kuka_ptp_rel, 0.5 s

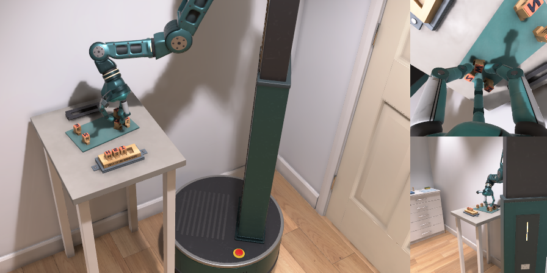R joints -14 18 69 32 -110 56, 407 141 859, 0 0 -100, 80 -60 0, 29, tips 0 -23 153, 19 11 152, -20 11 152. Torso joints 823. Base. Camera -36 1552 2005, 7 -76 -64, -99 -13 4

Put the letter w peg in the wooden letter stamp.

PTP_REL {A1 -0.01, A2 0.77, A3 -4.47, A4 -0.66, A5 3.15, A6 -2.07}
GRIP(28.3)
